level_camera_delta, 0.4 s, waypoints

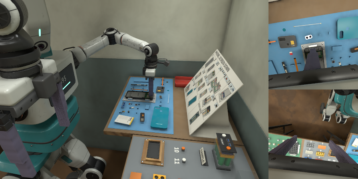R -193 283 282, 0 100 0, 14 0 99, 128. L 80 536 903, 1 100 0, -18 0 -98, 0. Base. Camera 568, -2 49 87, 100 3 0

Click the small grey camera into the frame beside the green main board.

R500500500500500500500 L500500500499500501501 B500500500
